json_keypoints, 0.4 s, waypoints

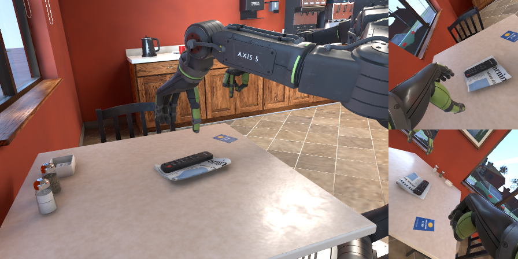R 473 -1 158, 23 28 -93, 60 71 37, 0, tips 21 44 80, 18 48 125, 6 44 75, -10 40 66, -22 39 60. L 441 430 186, 4 -2 -100, -92 38 -4, 80, tips 15 1 124, 21 -95 125, 4 -94 125, -13 -94 122, -27 -92 108. Camera 108 993 393, 45 -83 -33, -89 -45 -6
{"right": {"points": [444.9, -35.4, 269.2, 466.8, -8.4, 153.9, 478.7, 5.8, 161.2], "thumb": [21.1, 44.2, 80.4], "index": [17.6, 47.9, 124.6], "middle": [6.1, 43.6, 74.7], "ring": [-9.8, 39.9, 66.5], "little": [-22.2, 38.8, 59.6]}, "left": {"points": [436.3, 431.4, 305.5, 394.6, 448.7, 183.5, 487.1, 410.4, 187.6], "thumb": [15.0, 0.7, 124.3], "index": [20.9, -94.7, 125.5], "middle": [4.4, -94.3, 125.3], "ring": [-12.7, -94.5, 121.7], "little": [-27.0, -92.2, 108.0]}}

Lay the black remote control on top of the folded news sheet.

{"right": {"points": [444.6, -35.8, 269.0, 460.7, -15.7, 150.0, 484.8, 13.5, 165.2], "thumb": [17.0, 16.7, 120.3], "index": [17.8, 87.0, 128.4], "middle": [4.6, 63.1, 111.7], "ring": [-11.3, 49.4, 99.1], "little": [-22.2, 40.3, 81.6]}, "left": {"points": [436.3, 430.8, 305.4, 394.5, 448.4, 183.5, 487.0, 410.1, 187.4], "thumb": [15.1, 0.7, 124.3], "index": [20.8, -94.7, 125.5], "middle": [4.5, -94.5, 125.3], "ring": [-12.7, -94.1, 121.5], "little": [-27.7, -95.7, 106.4]}}
